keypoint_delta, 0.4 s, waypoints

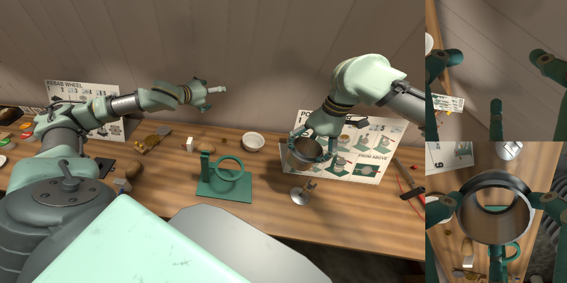R 308 402 326, 0 100 0, -62 0 -78, 82, tips 0 -51 147, 42 24 147, -43 24 146. L -4 352 562, 56 41 72, -58 -44 69, 88, tips 0 52 147, 45 -26 147, -45 -26 147. Base. Head 30 49. Camera 683, 0 75 66, 100 0 0

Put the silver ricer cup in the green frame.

R502500499491500489509500512t500522496i471485492m529484491 L502500499497497504502502498t500500500i500500500m500500500 B472577541
